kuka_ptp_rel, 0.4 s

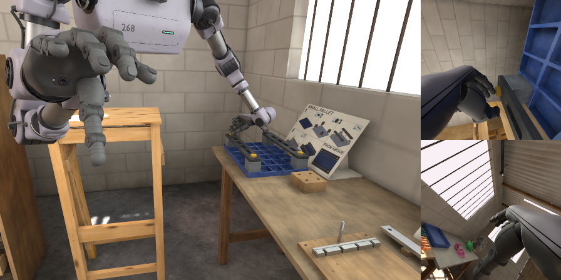R joints -15 10 136 0 -29 0, 484 -288 424, 83 -6 -56, 56 16 81, 96, tips 15 -12 123, 26 105 124, 5 106 125, -16 106 122, -40 102 103. L joints -42 52 70 53 -102 106, -124 617 114, -54 -59 -59, 78 -62 -10, 28, tips 15 -25 124, 22 -68 125, 5 -68 125, -11 -40 66, -27 -38 59. Torso joints 643. Base. Camera 722 -386 482, -68 67 -31, 69 72 3

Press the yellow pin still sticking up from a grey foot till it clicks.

R: PTP_REL {A1 0.04, A2 0.19, A3 -0.02, A4 -0.10, A5 -0.01, A6 0.25}
L: PTP_REL {A1 1.29, A2 -1.01, A3 -1.30, A4 -1.44, A5 -0.13, A6 -0.75}
L: GRIP(27.9)
